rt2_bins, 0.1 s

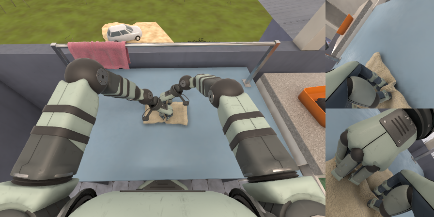R 560 -15 821, -1 0 -100, 0 100 0, 4, tips 13 27 104, 18 44 106, 3 43 106, -10 39 103. L 479 -19 821, 0 0 -100, 0 100 0, 4, tips 11 -27 105, 18 -43 106, 4 -44 105, -11 -39 103. Base. Head 0 57. Camera 125 0 1475, 54 0 -84, 0 -100 0

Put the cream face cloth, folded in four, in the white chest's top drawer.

0 128 128 133 128 128 127 255 128 128 128 128 128 128 128 128 128 128 128 128 128 128 134 128 128 128 255 128 128 128 128 128 128 128 128 128 128 128 128 128 128 128 128 128
